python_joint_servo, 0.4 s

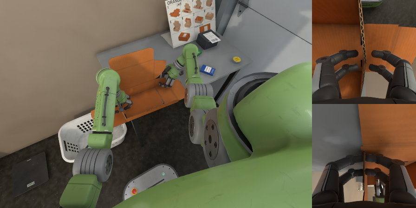R joints 31 29 24 34 83 -128 -156, 571 -318 818, 10 63 -77, -99 12 -4, 0, tips 18 -6 129, 18 9 129, -18 8 128, -18 -7 126. L joints -29 8 46 54 48 -133 -15, 508 -38 842, 4 0 -100, 6 100 0, 27, tips 19 23 131, 18 -20 131, -18 -20 130, -18 20 130. Torso joints 689. Base. Camera 89 -31 1519, 45 -24 -86, -47 -88 0
right.servo_j([0.542, 0.514, 0.426, 0.593, 1.448, -2.227, -2.727])
right.gripper.move(0.000)
right.move_thumb(0.018, -0.006, 0.129)
right.move_index(0.018, 0.009, 0.129)
right.move_middle(-0.018, 0.008, 0.128)
right.move_ring(-0.018, -0.007, 0.126)
left.servo_j([-0.512, 0.135, 0.800, 0.934, 0.842, -2.328, -0.259])
left.gripper.move(0.027)
left.move_thumb(0.019, 0.023, 0.131)
left.move_index(0.018, -0.020, 0.131)
left.move_middle(-0.018, -0.020, 0.130)
left.move_ring(-0.018, 0.020, 0.130)
torso.move(0.689)
base.move(0.000, 0.000, 0.000)

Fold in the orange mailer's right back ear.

right.servo_j([0.539, 0.523, 0.394, 0.587, 1.422, -2.202, -2.752])
right.move_thumb(0.018, 0.007, 0.120)
right.move_index(0.018, -0.010, 0.114)
right.move_middle(-0.018, -0.015, 0.114)
right.move_ring(-0.018, 0.011, 0.114)
left.servo_j([-0.514, 0.139, 0.783, 0.936, 0.826, -2.304, -0.272])
left.gripper.move(0.014)
left.move_thumb(0.019, 0.017, 0.131)
left.move_index(0.018, -0.012, 0.131)
left.move_middle(-0.018, -0.012, 0.130)
left.move_ring(-0.018, 0.012, 0.130)
torso.move(0.688)
